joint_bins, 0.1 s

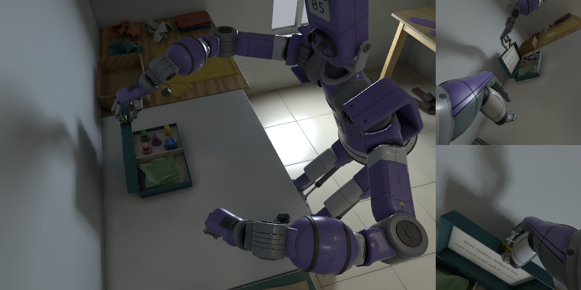R joints 123 36 -84 74 53 -57 47, 743 -183 243, 28 0 -96, 96 0 28, 12, tips 16 36 122, 23 63 125, 6 63 124, -10 42 56. L joints 87 68 -45 91 111 -63 -43, 555 289 188, 15 -21 -97, -55 79 -26, 13, tips 15 -27 124, 15 -67 126, 6 -44 74, -10 -40 66. Torso joints 369. Base. Camera 640 713 971, -15 -68 -72, -96 27 -5

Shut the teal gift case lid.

128 129 128 132 128 125 129 31 128 129 127 128 128 128 128 128 128 128 128 128 128 128 128 128 128 128 128 36 128 128 128 128 128 128 128 128 128 128 128 128 128 128 128 128
